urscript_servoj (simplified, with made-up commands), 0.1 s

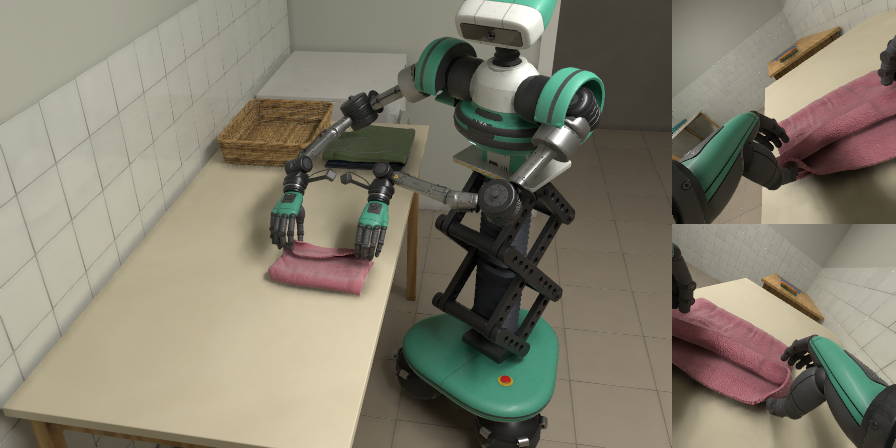R joints 39 52 -44 85 88 -32 -25, 594 -232 46, 21 28 -94, 81 48 32, 63, tips 15 8 124, 21 85 126, 4 86 125, -13 86 121, -28 88 109. L joints 55 -2 -81 81 -6 -108 108, 495 -71 46, 31 9 -95, -75 -58 -30, 38, tips 15 -21 124, 21 -73 125, 4 -73 125, -13 -74 122, -28 -75 109. Torso joints 271. Base. Camera 1499 1058 1046, -54 -66 -52, -76 65 -4
right: servoj([0.6879, 0.9127, -0.7646, 1.4798, 1.5337, -0.5666, -0.4441])
right: rq_move(89)
right: set_thumb([0.015, 0.008, 0.124])
right: set_index([0.021, 0.085, 0.126])
right: set_middle([0.004, 0.086, 0.125])
right: set_ring([-0.013, 0.086, 0.121])
right: set_little([-0.028, 0.088, 0.109])
left: servoj([0.9593, -0.0370, -1.4159, 1.4117, -0.0970, -1.8769, 1.8818])
left: rq_move(155)
left: set_thumb([0.015, -0.021, 0.124])
left: set_index([0.021, -0.073, 0.125])
left: set_middle([0.004, -0.073, 0.125])
left: set_ring([-0.013, -0.074, 0.122])
left: set_little([-0.028, -0.075, 0.109])
set_torso([0.271])
set_base([0.000, 0.000, 0.0000])

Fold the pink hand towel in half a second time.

right: servoj([0.7410, 0.8942, -0.7994, 1.4593, 1.4776, -0.6361, -0.3803])
right: rq_move(88)
right: set_index([0.021, 0.086, 0.126])
right: set_middle([0.004, 0.085, 0.125])
right: set_little([-0.027, 0.088, 0.109])
left: servoj([0.9645, -0.0106, -1.3696, 1.4373, -0.0118, -1.8489, 1.8626])
left: set_index([0.021, -0.074, 0.125])
left: set_ring([-0.013, -0.075, 0.122])
set_base([0.000, 0.000, -0.0001])
